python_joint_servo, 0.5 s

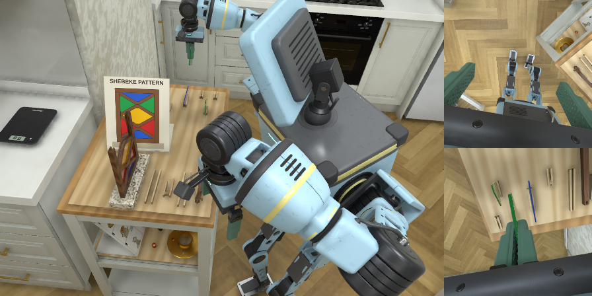R joints 82 127 -61 93 104 -100 -89, 117 -710 1162, -1 0 -100, 86 -51 0, 3. L joints 146 30 -94 91 -53 105 -115, 402 140 1323, 1 0 -100, 0 -100 0, 110. Torso joints 488. Base. Camera 599 499 1919, -34 -62 -71, -90 44 4
right.servo_j([1.428, 2.210, -1.065, 1.615, 1.807, -1.742, -1.555])
right.gripper.move(0.003)
left.servo_j([2.551, 0.530, -1.639, 1.592, -0.930, 1.840, -2.009])
left.gripper.move(0.110)
torso.move(0.488)
base.move(0.000, 0.000, 0.000)

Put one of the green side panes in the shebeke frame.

right.servo_j([0.981, 2.261, -0.619, 1.611, 2.087, -1.761, -1.381])
right.gripper.move(0.000)
left.servo_j([2.551, 0.531, -1.638, 1.592, -0.930, 1.840, -2.010])
